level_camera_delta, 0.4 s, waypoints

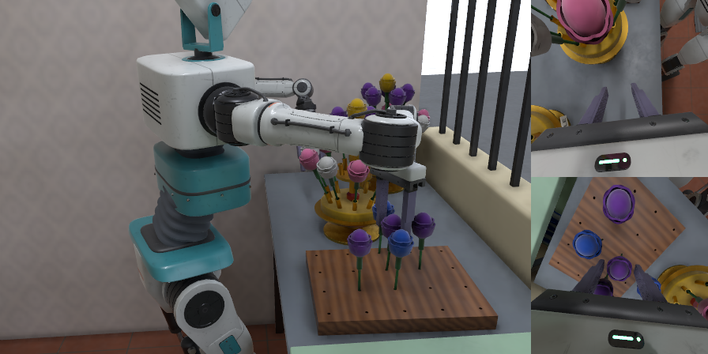R 285 543 1047, -1 100 0, -49 0 87, 70. L 136 562 1517, 8 91 -41, -98 1 -19, 54. Base. Camera 704, -1 36 93, 100 3 0

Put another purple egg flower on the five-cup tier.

R500507500 L500500500 B500500500
